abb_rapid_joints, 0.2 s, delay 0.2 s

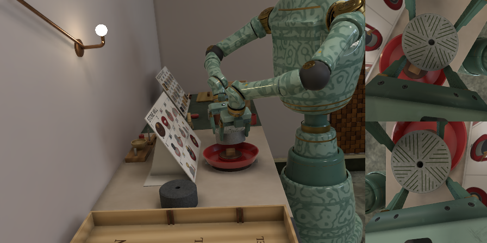R joints 65 36 -94 102 82 -62 6, 415 -76 101, 6 37 -93, 98 -18 -1, 95. L joints 65 25 -89 89 96 -71 -19, 433 26 108, -7 -37 -93, -98 18 0, 95. Torso joints 365. Base. Camera 1060 1215 603, -31 -90 -30, -93 36 -10
T_ROB_R: MoveAbsJ [65.1,36.1,-93.9,101.7,81.7,-62.2,6.0], vmax, fine, tool0;
T_ROB_R: g_MoveTo 94.7;
T_ROB_L: MoveAbsJ [64.9,25.1,-88.5,88.6,95.7,-71.1,-19.5], vmax, fine, tool0;
T_ROB_L: g_MoveTo 94.8;
Set_torso [364.6];
Set_base [0.0,0.0,0.0];

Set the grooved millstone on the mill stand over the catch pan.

T_ROB_R: MoveAbsJ [65.3,24.7,-92.0,91.9,80.8,-60.9,9.9], vmax, fine, tool0;
T_ROB_R: g_MoveTo 92.0;
T_ROB_L: MoveAbsJ [64.4,29.1,-84.5,82.4,104.8,-72.5,-35.8], vmax, fine, tool0;
T_ROB_L: g_MoveTo 91.9;
